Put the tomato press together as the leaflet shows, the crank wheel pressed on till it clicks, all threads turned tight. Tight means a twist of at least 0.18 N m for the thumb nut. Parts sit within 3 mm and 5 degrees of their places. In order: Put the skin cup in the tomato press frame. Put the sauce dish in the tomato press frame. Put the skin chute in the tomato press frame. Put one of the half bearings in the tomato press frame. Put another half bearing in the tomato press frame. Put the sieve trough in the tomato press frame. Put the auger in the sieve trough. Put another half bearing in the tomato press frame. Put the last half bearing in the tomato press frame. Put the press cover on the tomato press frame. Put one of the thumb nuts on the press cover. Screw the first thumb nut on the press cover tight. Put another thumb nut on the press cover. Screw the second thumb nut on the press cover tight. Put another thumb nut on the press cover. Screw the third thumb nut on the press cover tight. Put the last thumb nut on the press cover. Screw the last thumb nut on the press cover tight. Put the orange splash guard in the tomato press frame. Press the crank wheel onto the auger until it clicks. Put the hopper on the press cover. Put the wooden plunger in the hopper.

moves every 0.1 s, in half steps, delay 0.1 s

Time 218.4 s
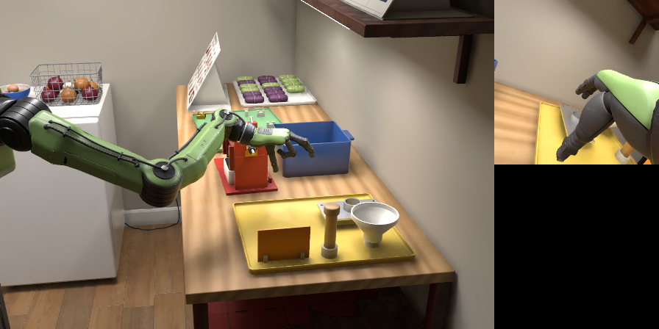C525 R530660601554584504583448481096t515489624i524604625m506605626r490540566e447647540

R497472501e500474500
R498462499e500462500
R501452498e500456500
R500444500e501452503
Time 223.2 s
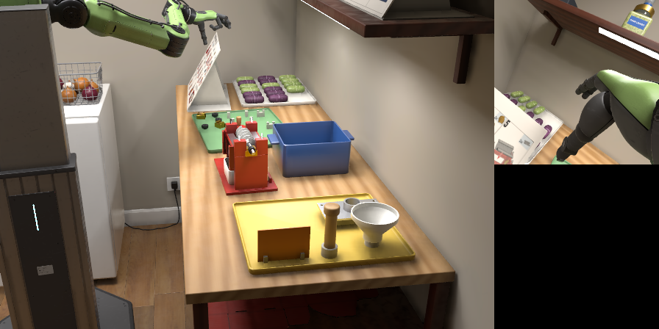C525 R470612813542584534579448532096t515490624i524604625m506605626r490540566e437599715

hold
hold
R496502505
hold
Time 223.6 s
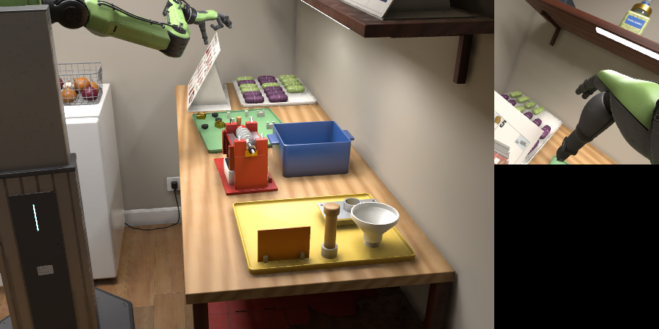C525 R469612813542584534579448532096t515489624i524604625m506605626r490540566e437599715

hold
hold
B500500500
Ri498501500m500492500
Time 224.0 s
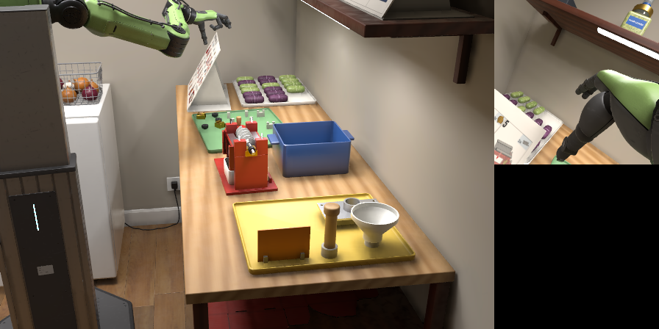C525 R469612812541584534579448532096t515489624i524604625m506605626r490540566e437600715

Rt500499500i495501500m499465492
Ri493501499m499445470
Rt500498499i493501499m500451453
Rm501474458
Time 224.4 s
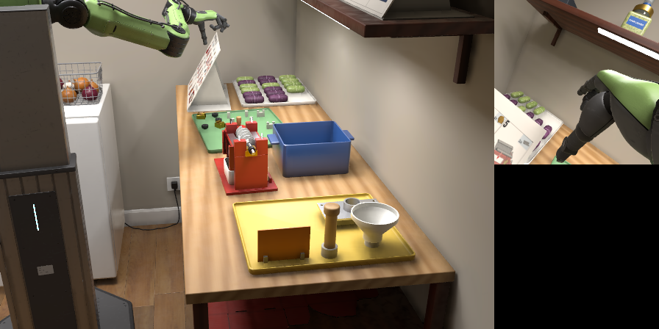C525 R469612813541584534579448532074t515489623i517605624m505551598r490540566e437600715

Rt500499500m501493477
Rm501499492
hold
hold
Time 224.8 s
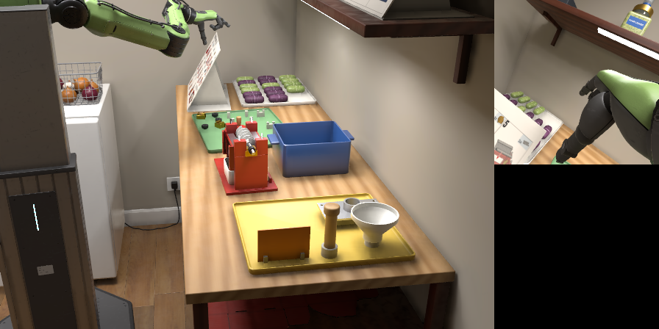C525 R469612813541584534579448532072t515488623i515606623m506544575r490540566e437599715

R502468499501502497500t500511502i500488502
R507446496501504495500t500517502i500482502
R524476485506504491500t500515501i500484501
R540528473514502489500t500510500i500488500
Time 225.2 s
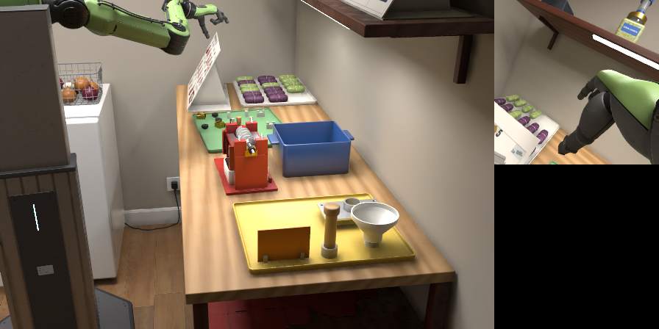C525 R471606812545582535578445530050t515502625i515590625m506544574r490540566e439596714

R541560471515494491500t500509499i500488500
R529566475513488494500t500512500i500489500
R513572483510482501500t500504500i500498500
R499582487504478507500t500511499i500491499m500500498r500500498
